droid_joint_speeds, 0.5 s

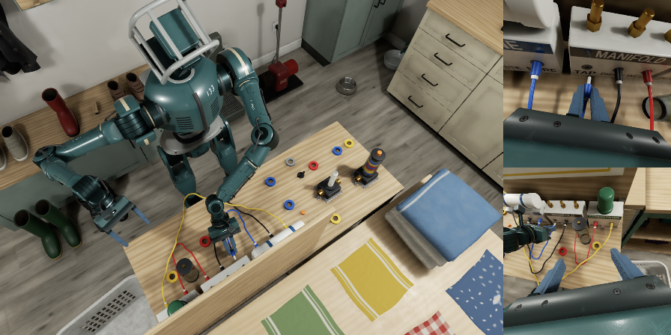R joints 127 112 -108 132 -91 72 4, 367 -394 268, 61 21 -77, 32 -95 0, 84. L joints 83 -13 -116 67 -133 59 93, 541 -149 53, 64 -12 -76, -18 -98 0, 13. Torso joints 485. Base. Camera 862 -261 1264, -42 27 -87, 57 82 -1

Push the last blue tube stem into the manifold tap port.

[0.00, 0.00, 0.00, 0.00, 0.00, 0.00, 0.00, 0.23, -0.05, -0.13, 0.03, -0.20, 0.05, 0.17, 0.12, 1.00, 0.000, 0.000, 0.000, 0.000]
